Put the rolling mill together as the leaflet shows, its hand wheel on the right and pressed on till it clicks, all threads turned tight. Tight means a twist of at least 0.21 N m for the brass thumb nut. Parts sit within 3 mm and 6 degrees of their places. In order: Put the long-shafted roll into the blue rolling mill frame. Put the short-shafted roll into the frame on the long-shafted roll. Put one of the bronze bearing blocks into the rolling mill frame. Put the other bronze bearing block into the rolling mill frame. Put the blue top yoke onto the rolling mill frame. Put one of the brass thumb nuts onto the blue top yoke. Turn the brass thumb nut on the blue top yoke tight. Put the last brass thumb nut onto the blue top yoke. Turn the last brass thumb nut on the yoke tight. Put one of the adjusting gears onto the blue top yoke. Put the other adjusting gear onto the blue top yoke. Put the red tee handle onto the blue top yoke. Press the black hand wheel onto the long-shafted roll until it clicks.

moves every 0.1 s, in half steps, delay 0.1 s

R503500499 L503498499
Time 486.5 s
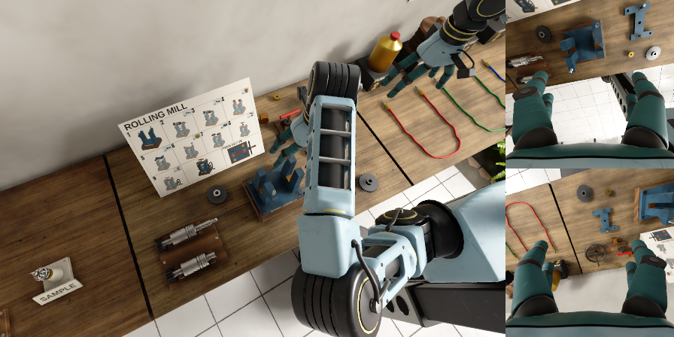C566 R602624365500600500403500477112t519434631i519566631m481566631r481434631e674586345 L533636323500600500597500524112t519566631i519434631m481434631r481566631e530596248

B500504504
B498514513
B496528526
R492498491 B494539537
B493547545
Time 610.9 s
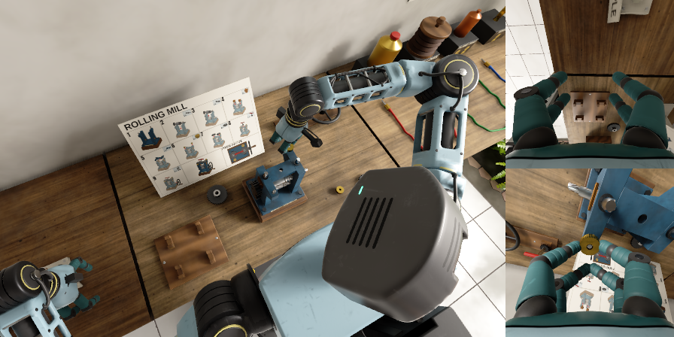C566 R529672350494600507421499439020t518482630i519518631m481505627r481496626e609609353 L402680251500600500456500590061t519539631i519461631m481461631r481539631e443656194

R515498505500586500500e497486495
R512498502500570500500e497488495
R511498499500560500500
R511498499500554500500
R511498499500554500500
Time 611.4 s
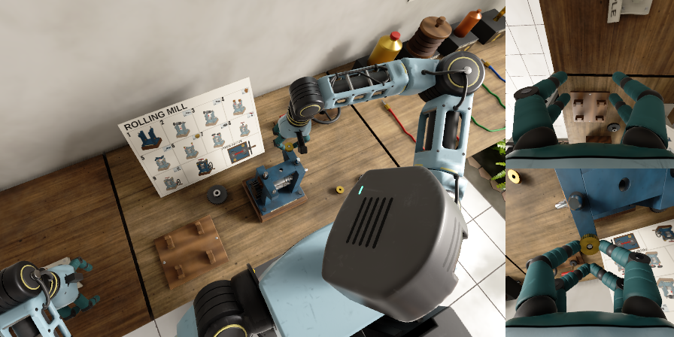C566 R532672351498600509400499490020t519482630i519518631m481505627r481496626e608607352 L402680251500600500456500590061t519539631i519461631m481461631r481539631e443656194

R511498497498552499500
R509498497500546500500
R507498498500538500500
R505498497500524500500
hold
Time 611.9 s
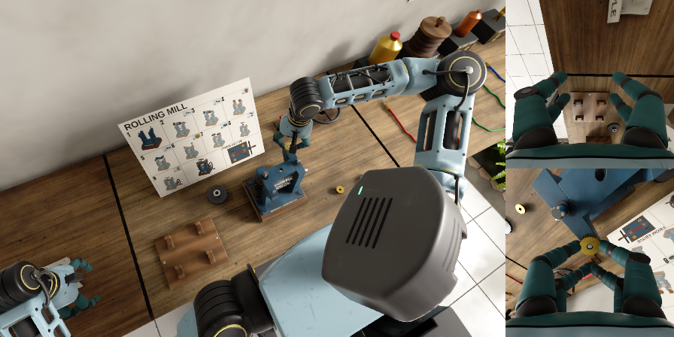C566 R533672351501600509403499523020t519482630i519518631m481505627r481496626e608606352 L402680251500600500456500590061t519539631i519461631m481461631r481539631e443656194

hold
hold
hold
R503498497500510500500
R505498497500520500500e497490497
R508498496500534500500
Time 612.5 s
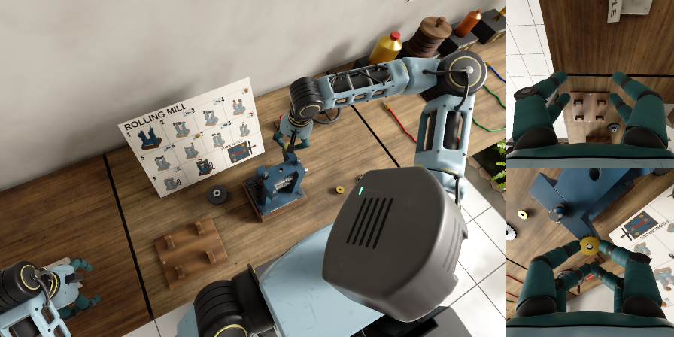C566 R534672351502600508404499528020t519482630i519518631m481505627r481496626e608606351 L402680251500600500456500590061t519539631i519461631m481461631r481539631e443656194

R508498496500542500500
R508498494500548500500
R508498494498548499500
R508498494498544499500
R508498496500536500500
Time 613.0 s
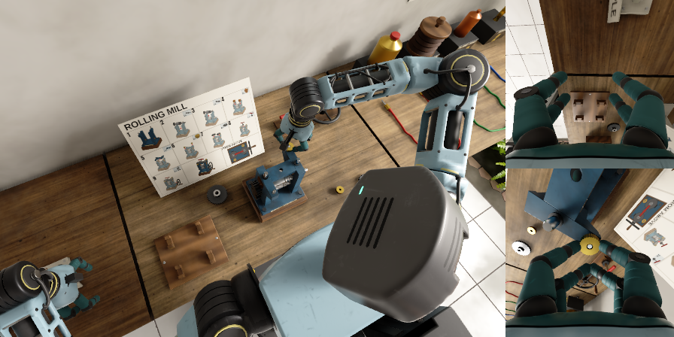C566 R535672350504600507416500555020t519482630i519518631m481505627r481496626e608604351 L402680251500600500456500590061t519539631i519461631m481461631r481539631e443656194

R505498497500524500500
hold
R503498499
hold
R503498499500502500500
